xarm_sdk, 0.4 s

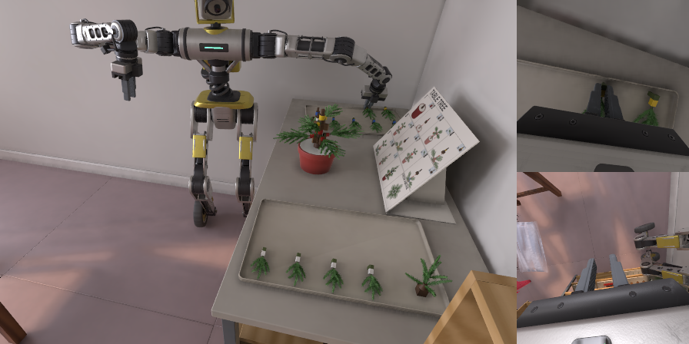R 396 -252 1015, -2 -16 -99, -99 12 0, 25. L -91 729 812, -46 -3 -89, 5 100 -6, 8. Base. Camera 1374 242 1376, -83 -4 -56, -5 100 1
right.set_servo_cartesian([395.9, -251.6, 1014.6, 180.0, -9.4, -96.6])
right.set_gripper_position(195)
left.set_servo_cartesian([-91.3, 728.7, 811.7, -176.3, -27.2, 175.3])
left.set_gripper_position(64)
base.move(0.0, 0.0, 0.0)

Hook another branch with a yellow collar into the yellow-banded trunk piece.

right.set_servo_cartesian([395.9, -251.7, 1014.5, 179.9, -9.2, -96.6])
left.set_servo_cartesian([-91.1, 728.7, 817.2, -176.5, -27.2, 175.4])
left.set_gripper_position(1)
base.move(0.0, -0.1, 0.0)
